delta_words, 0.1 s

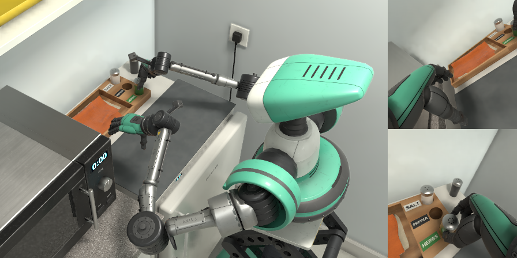R -142 1278 1466, -37 93 -3, -6 0 100, 21, tips 15 21 124, 16 68 125, 7 45 63, -10 43 56, -22 42 51. L -142 1205 1115, -20 97 13, 83 24 -51, 92, tips 15 7 125, 21 -100 125, 4 -100 125, -13 -101 122, -27 -99 105. Base. Camera 2211, 4 72 69, 100 -5 0

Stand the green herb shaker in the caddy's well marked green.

R down 5 close 15t501515497i502485496m500499501r500500500l500500500 L right 0 close 1t500499500i500500500m500500500r500500500l500499499 B500500500
